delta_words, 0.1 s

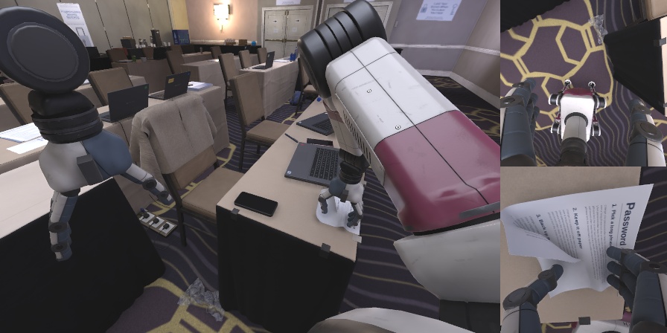R 288 503 474, 0 100 0, 88 0 -47, 63, tips 0 -39 145, 23 40 146, 0 42 146, -23 42 146. L -213 250 231, 0 100 0, 80 0 60, 126, tips 0 76 145, 23 -74 147, 0 -74 147, -23 -74 147. Camera 520, 0 55 83, 100 0 0

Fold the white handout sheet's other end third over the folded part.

R right 2 down 4 near 1 tipleft 1 close 4t500505500i500498500m500498500r500498501 L away 1
